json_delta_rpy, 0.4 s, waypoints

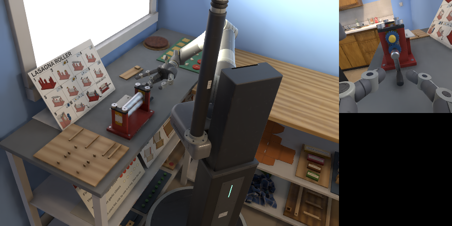R 482 105 937, -64 75 -17, 76 60 -24, 36, tips 0 -30 175, 30 124 158, 0 29 178, -30 122 160. Base. Camera -828 659 1870, 71 -35 -62, -39 -92 8

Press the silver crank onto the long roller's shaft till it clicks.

{"arm": {"position": {"x": 5.0, "y": -6.0, "z": 16.0}, "grip": 0.39, "thumb": {"thumb_x": 0.0, "thumb_y": -12.0, "thumb_z": 1.0}, "index": {"index_x": 0.0, "index_y": 0.6, "index_z": -0.6}, "middle": {"middle_x": 0.0, "middle_y": 11.0, "middle_z": 0.0}, "ring": {"ring_x": 0.0, "ring_y": 4.0, "ring_z": -4.0}}}
